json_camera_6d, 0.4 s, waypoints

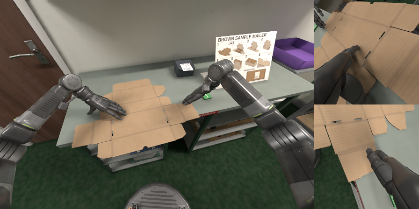R 230 17 623, 34 80 49, -70 -13 71, 30, tips 56 104 74, 27 143 96, 4 154 102, -18 145 98, -40 121 88. L -284 64 633, -14 64 76, -99 -17 -4, 96, tips 17 31 114, 29 -144 96, -3 -158 95, -19 -151 89, -38 -123 85. Base. Head 3 45. Camera 1357, 0 -66 -75
{"right": {"position": [0.230, 0.017, 0.623], "rotation": [-0.633, 0.581, -0.512, -0.695, -0.135, 0.706], "gripper": 0.030, "thumb": [0.056, 0.104, 0.074], "index": [0.027, 0.143, 0.096], "middle": [0.004, 0.154, 0.102], "ring": [-0.018, 0.145, 0.098], "little": [-0.040, 0.121, 0.088]}, "left": {"position": [-0.284, 0.064, 0.633], "rotation": [-0.101, 0.751, -0.653, -0.985, -0.167, -0.039], "gripper": 0.096, "thumb": [0.017, 0.031, 0.114], "index": [0.029, -0.144, 0.096], "middle": [-0.003, -0.158, 0.095], "ring": [-0.019, -0.151, 0.089], "little": [-0.038, -0.123, 0.085]}, "base": [0.000, 0.000, 0.000], "head": [0.055, 0.790]}

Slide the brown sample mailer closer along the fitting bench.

{"right": {"position": [0.235, 0.034, 0.610], "rotation": [-0.671, 0.560, -0.487, -0.666, -0.165, 0.728], "gripper": 0.030, "thumb": [0.056, 0.103, 0.074], "index": [0.027, 0.144, 0.097], "middle": [0.004, 0.154, 0.101], "ring": [-0.018, 0.145, 0.098], "little": [-0.040, 0.123, 0.085]}, "left": {"position": [-0.284, 0.057, 0.643], "rotation": [-0.146, 0.741, -0.656, -0.978, -0.207, -0.017], "gripper": 0.096, "thumb": [0.017, 0.031, 0.114], "index": [0.022, -0.140, 0.101], "middle": [0.013, -0.149, 0.105], "ring": [-0.018, -0.145, 0.097], "little": [-0.038, -0.123, 0.085]}, "base": [0.000, 0.000, 0.000], "head": [0.056, 0.790]}
